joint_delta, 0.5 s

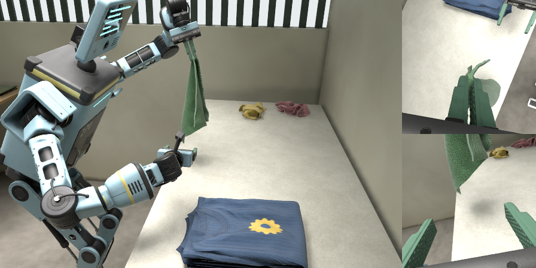R joints 72 51 -41 102 130 -59 -65, 504 -140 980, 1 98 -21, 100 -2 -2, 90. L joints 142 29 -63 89 101 -98 -16, 513 91 1262, 36 -37 -86, -93 -18 -31, 5. Torso joints 384. Base. Camera 710 -1223 1540, -11 90 -41, 99 13 0

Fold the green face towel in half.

R496480507485506492471500 L497500504496502498471495 B500500500
